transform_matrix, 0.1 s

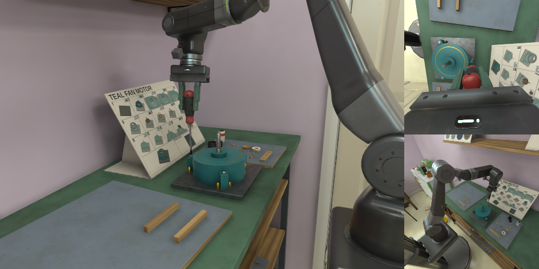R 590 -173 226, 0 18 -98, 100 9 2, 33. Base. Camera 187 648 403, 39 -88 -28, -92 -40 -3
matrix: -0.092 0.996 -0.002 0.590 0.979 0.091 0.185 -0.173 0.184 0.015 -0.983 0.226; gripper: 0.033
base: 0.000 0.000 0.000

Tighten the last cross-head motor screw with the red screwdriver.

matrix: -0.075 0.997 0.000 0.590 0.980 0.073 0.185 -0.172 0.185 0.014 -0.983 0.221; gripper: 0.023
